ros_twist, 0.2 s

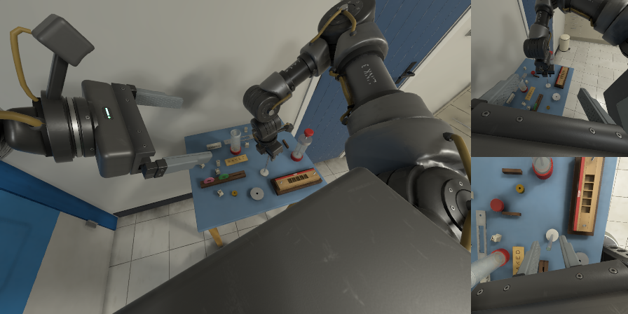R 406 -355 152, 3 -29 -96, -100 -9 0, 36. L 326 -58 498, 15 -85 -50, -97 -2 -25, 110. Camera 115 -35 679, 53 -29 -80, -47 -88 0

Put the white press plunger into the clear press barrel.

right_twist: {linear: {x: 0.000, y: 0.002, z: 0.000}, angular: {x: 0.00, y: 0.00, z: 0.00}}
right_gripper: {position: 0.000}
left_twist: {linear: {x: 0.000, y: 0.000, z: 0.000}, angular: {x: 0.00, y: 0.00, z: 0.00}}
left_gripper: {position: 0.110}
